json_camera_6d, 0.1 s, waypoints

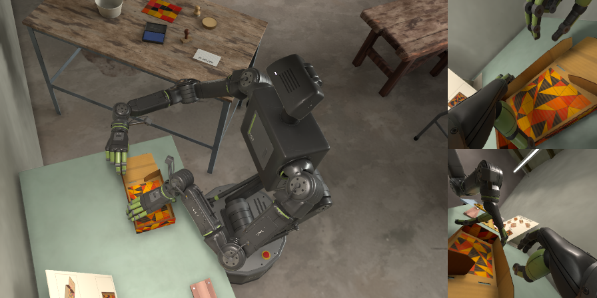R -372 75 1415, -5 98 21, 14 21 -97, 31, tips 15 24 124, 24 70 126, 6 71 126, -10 40 66, -22 39 60. L -264 214 1423, -11 52 84, 95 -19 24, 96, tips 15 37 106, 21 -130 107, 4 -130 108, -13 -131 105, -31 -125 84. Base. Camera 1371, 15 -53 -83
{"right": {"position": [-0.372, 0.075, 1.415], "rotation": [0.989, 0.023, 0.148, 0.139, 0.212, -0.967], "gripper": 0.031, "thumb": [0.015, 0.024, 0.124], "index": [0.024, 0.070, 0.126], "middle": [0.006, 0.071, 0.126], "ring": [-0.010, 0.040, 0.066], "little": [-0.022, 0.039, 0.060]}, "left": {"position": [-0.264, 0.214, 1.423], "rotation": [-0.291, -0.829, 0.478, 0.951, -0.194, 0.242], "gripper": 0.096, "thumb": [0.015, 0.037, 0.106], "index": [0.021, -0.130, 0.107], "middle": [0.004, -0.130, 0.108], "ring": [-0.013, -0.131, 0.105], "little": [-0.031, -0.125, 0.084]}, "base": [0.000, 0.000, 0.000]}

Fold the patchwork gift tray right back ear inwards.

{"right": {"position": [-0.406, 0.085, 1.446], "rotation": [0.987, 0.010, 0.160, 0.154, 0.216, -0.964], "gripper": 0.031, "thumb": [0.016, 0.024, 0.124], "index": [0.024, 0.071, 0.126], "middle": [0.006, 0.070, 0.126], "ring": [-0.010, 0.040, 0.066], "little": [-0.021, 0.039, 0.060]}, "left": {"position": [-0.265, 0.221, 1.430], "rotation": [-0.296, -0.824, 0.483, 0.947, -0.188, 0.260], "gripper": 0.096, "thumb": [0.015, 0.034, 0.108], "index": [0.021, -0.126, 0.110], "middle": [0.004, -0.130, 0.109], "ring": [-0.013, -0.131, 0.105], "little": [-0.031, -0.125, 0.084]}, "base": [0.000, 0.000, 0.000]}
